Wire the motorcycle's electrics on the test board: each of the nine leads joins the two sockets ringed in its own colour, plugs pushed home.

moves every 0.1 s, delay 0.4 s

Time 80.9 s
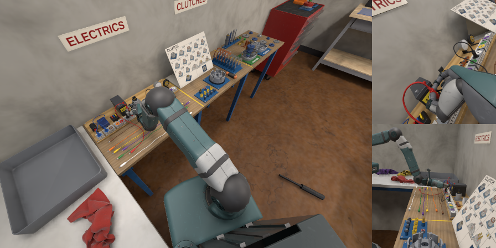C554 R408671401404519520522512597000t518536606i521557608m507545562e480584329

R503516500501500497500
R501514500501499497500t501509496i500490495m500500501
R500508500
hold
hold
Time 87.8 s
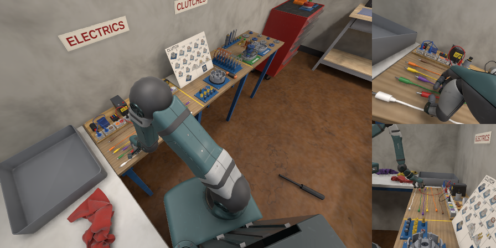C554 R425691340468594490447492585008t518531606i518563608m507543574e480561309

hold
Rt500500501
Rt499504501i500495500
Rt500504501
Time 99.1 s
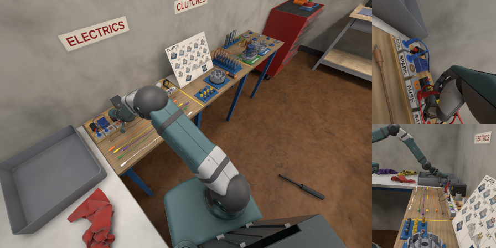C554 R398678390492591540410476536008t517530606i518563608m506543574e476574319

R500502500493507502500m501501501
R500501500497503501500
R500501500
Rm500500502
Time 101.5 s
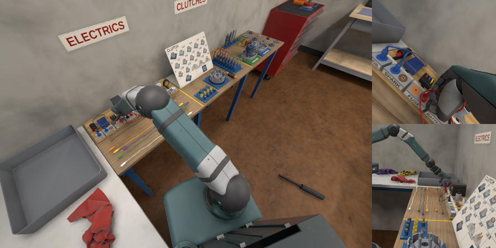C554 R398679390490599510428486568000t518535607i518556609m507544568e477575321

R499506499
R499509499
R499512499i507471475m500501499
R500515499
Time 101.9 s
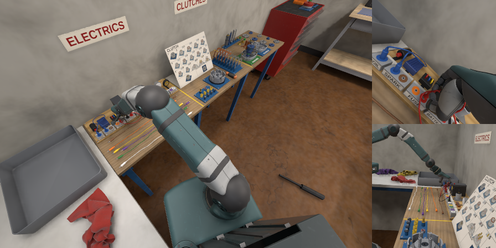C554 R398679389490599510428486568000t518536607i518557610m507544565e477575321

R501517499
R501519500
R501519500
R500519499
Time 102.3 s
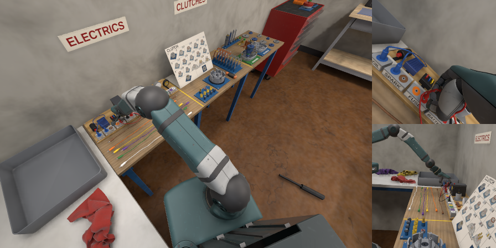C554 R397679390489599510428485568000t518537606i518557610m507544563e476576321

hold
R500517500
R501514500t504527481
R501512500
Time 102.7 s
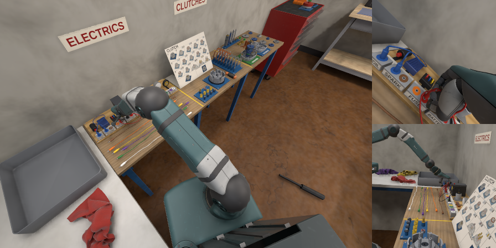C554 R397680390488599511428484568000t518537605i518558609m507545563e475577322

hold
hold
R502511499
R503510499
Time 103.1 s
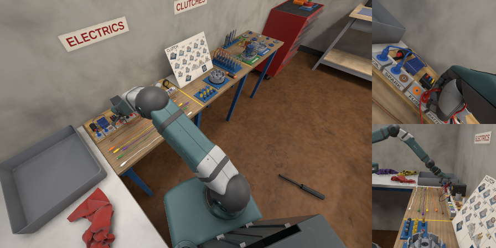C554 R397680390488599510428484568000t518537605i518558609m507545563e476576322

hold
R502511499
R502514499
R502518498
R502520498
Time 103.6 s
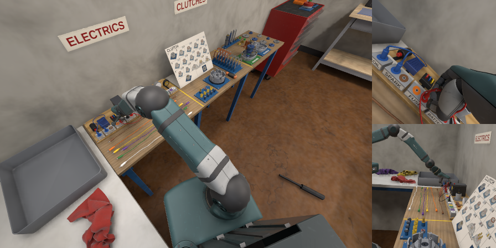C554 R398680390489599510428485568000t518537605i518558609m507545563e476576321

R502521499
R502520499
R502519499
R502515499
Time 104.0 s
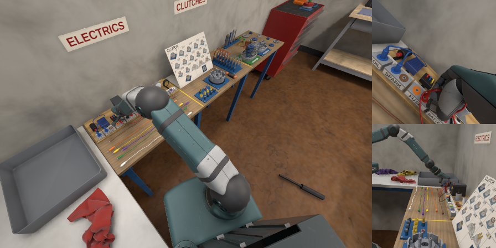C554 R397680390488599511428484568000t518538605i518559609m507545563e476576322

R502512499
R502511499
hold
hold
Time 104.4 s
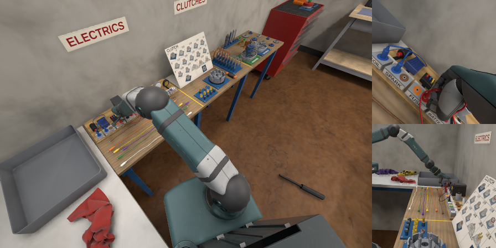C554 R397680390488599511428484568000t518538604i518559608m507545563e476577322

R503511499
R503509499
R503509499
R503510499
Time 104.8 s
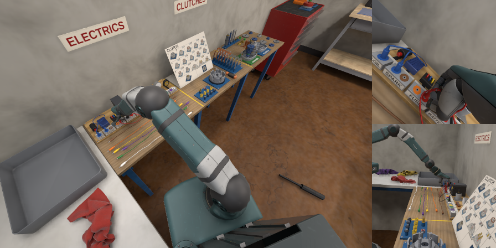C554 R398680389489599510428485568000t518538605i518559609m507545563e476576321

R503514499
R502518499
R501518499
R501517499
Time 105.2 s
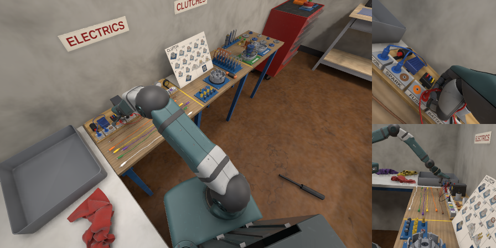C554 R398680389489599510428485568000t518538605i518559609m507545563e477576321

R502518499
R502517499
R502513499
R502509499
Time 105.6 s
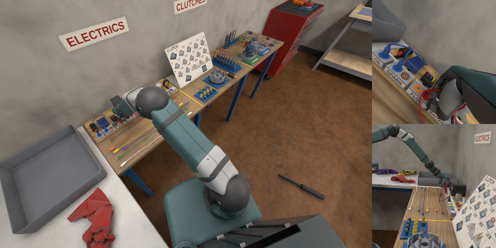C554 R398681390488599511428484568000t518538605i518559608m507545563e476577322

hold
R502509499
hold
hold
R501506499t504524485i506472482m500500501
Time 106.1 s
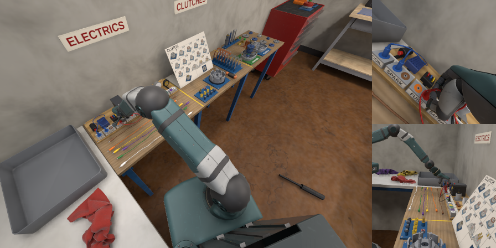C554 R399681389489599510428485568000t518538606i518559609m507545563e477576321

R501503499t503507506i501488504m500499505
R501502500t498479517i497520516m500499506
R502501499t495466516i497531514m500498508
R501493499t495460511i498536509m500500504
R502473500t498477503m500500507
R512460497500500499500t501492500i500507500
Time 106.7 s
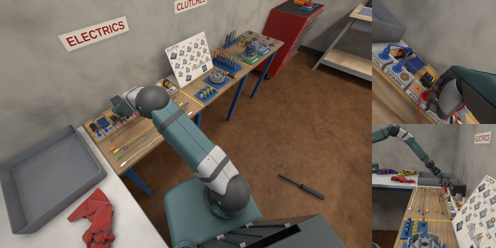C554 R398680389489599510428485568000t518538610i518557613m507544565e477576321

R524459497500500497500m500500503
R543476501500502496500t501501500
R560495506500503495500
R564504518500504493500
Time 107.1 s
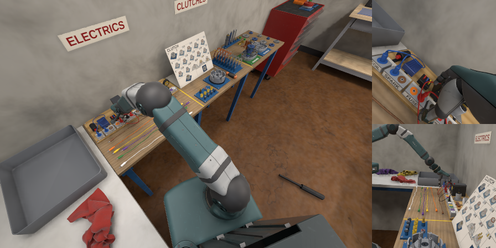C554 R400673388490599510428486568051t514501624i515592625m507543573e479572320

R561504531499505492500
R557503542499505492500
R554501548499505492500
R553500550498504492500
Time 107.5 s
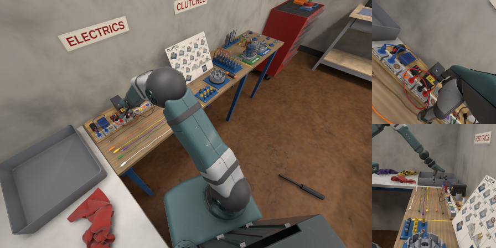C554 R420665389497599511429490570051t515502624i515592625m507543575e489558316

R553500550498504492500
R553501549498504493500
R552502549498504493500
R550504547498504494500
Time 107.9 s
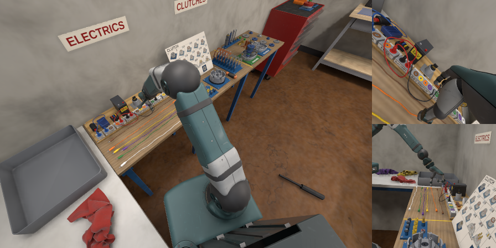C554 R445666407509599509434500575051t515502624i515592625m507543575e497558323

R546508543498504495500
R539513536499503497500
R531517529500503498500
R522518520500502499500
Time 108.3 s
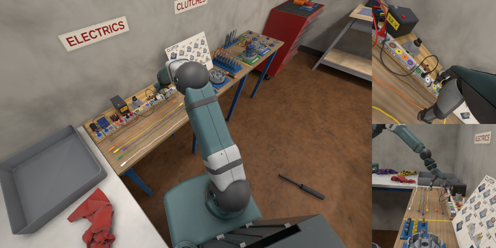C554 R467666427520598504439509579051t515502624i515592625m507543575e505565333

R514517513500501499500
R508510506
R503503502
hold
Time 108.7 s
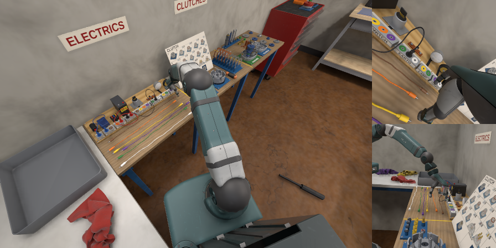C554 R483672441524597500444514582051t515502624i515592625m507543575e511577342

hold
hold
R496509499
R493518497
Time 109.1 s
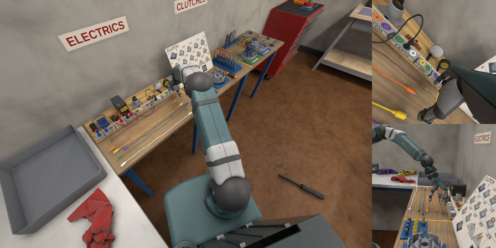C554 R486676443525597500445514582051t515502624i515592625m507543575e512581345

R493522498500499500500
R495522498
R497519499
R499515499
R503508496
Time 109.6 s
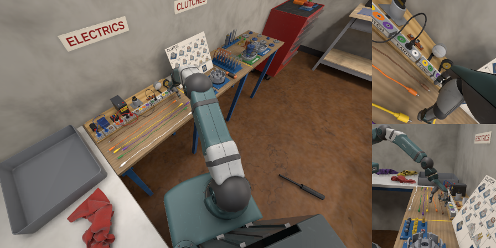C554 R484679443525597500444514582051t515502624i515592625m507543575e511583346

R508502491
R510499490500501500500
R510499490
R505498495500501500500
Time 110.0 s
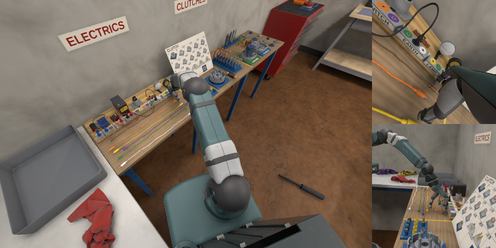C554 R483688442525597500444514581051t515502624i515592625m507543575e510588347

R500495500
R498488502
R498482502
R499485501
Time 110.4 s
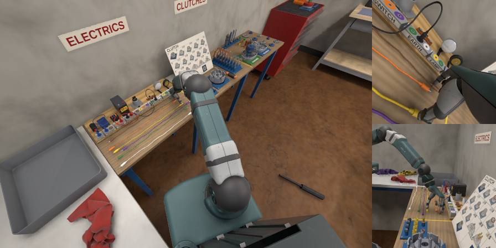C554 R486688438525597500444514582051t515502624i515592625m507543575e511584346

hold
hold
hold
R500499506504497499500t500502499i500496497
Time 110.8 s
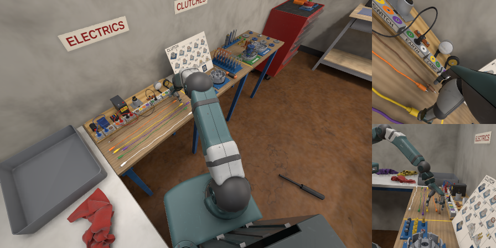C554 R486683439525597500445514582051t515502624i515592625m507543575e512581345

R500499511509495499500t501508493i500488484
R499499510513492498500t501513485i501488483
R499499507516491497500t500511484i501490486
R499498508513493498500t500510488i501491495
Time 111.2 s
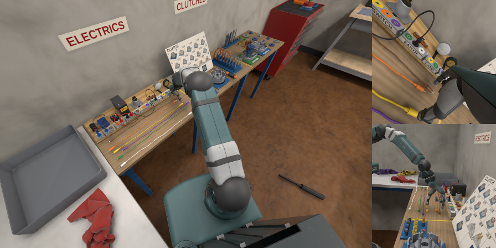C554 R486682439525597500445514582051t515502624i515592625m507543575e512580344

R500499510508496499500t500510495i501490499
R500500507504498499500t501509498i502488500
Rt502510499i501495500
Ri501495500
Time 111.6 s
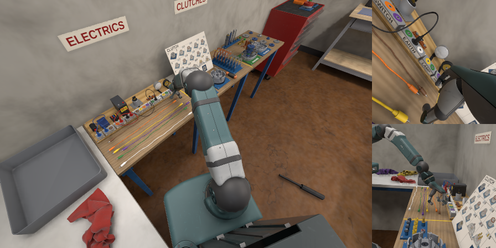C554 R486682444527594520436502577031t516515612i516578609m507543575e512579344

Rt501505500
Rt499499500i500497499
Rt500506496i502488494m500500497
Rt500501500i500499500m499500500
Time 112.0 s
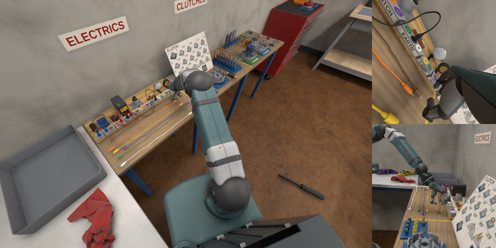C554 R486681447527592528433497574015t517525607i518566608m507543575e512580344

Rt501508497i501493497m500500498
Rt500497502i499508503m500500501
Ri499506502
hold
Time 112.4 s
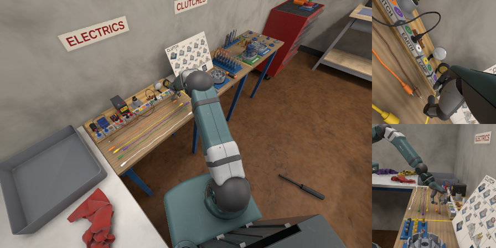C554 R486681447527592528433497574008t517529606i518561606m507543574e512580344

hold
hold
hold
hold
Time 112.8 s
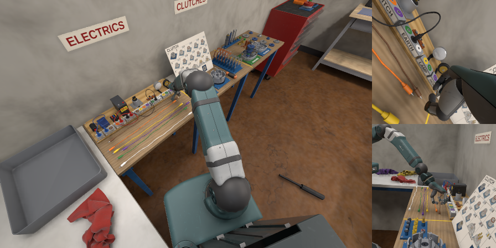C554 R486681447527592528433497574006t518531606i518562607m506543574e512580344

hold
R499511501502497498500t500502499i500498499
R498522502504494496500t500505498i500496498m500500498
R497526502505494495500t500502499i500498499m500501500
R498524501505494496500t501505498i501496498m500500498
R499520500t500498501i500501501m500500502
R499515500501499499500
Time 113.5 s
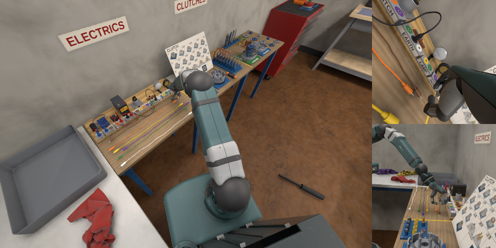C554 R485683447528591530432497573009t518530606i518564608m506543574e512581345

R500507500
R500502500
R500500500
hold
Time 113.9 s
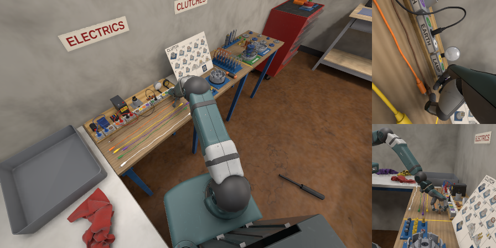C554 R485693448531588537427497568003t518534605i518561606m507543573e510588347

hold
Rt500505500i500495500
hold
hold
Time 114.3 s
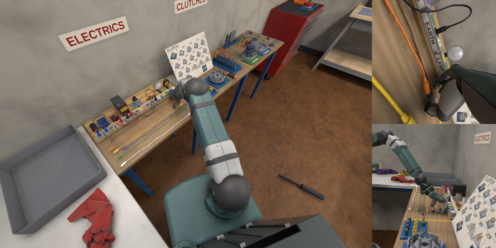C554 R485695448531587538426497567007t518531606i518563608m507543575e510589348

Ri500495500
Rt501501498i501497498m500500499
Rt501509495i502490494m500500497
Rt502516489i503484489
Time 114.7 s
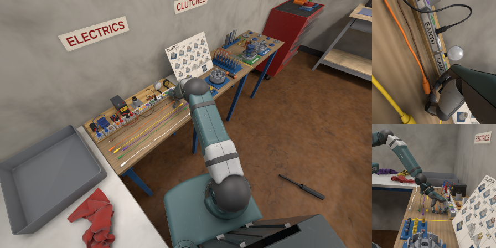C554 R485695448531587538426497567003t517534606i518560608m507543575e510589347

Rt502514492i503487492m500500497
Rt501512494i502489495m500500497
Rt501509496i501491496m500500497
Rm500500497
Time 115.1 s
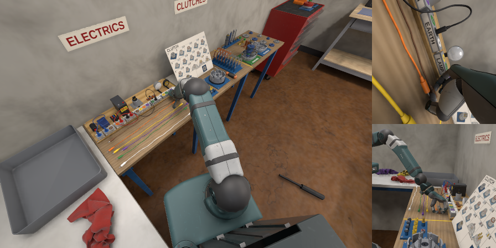C554 R485695448531587538426497568001t518534606i519557607m507543573e510589347

Rm500500497
hold
R500498500t501509495m500500497
R500487500500501501500
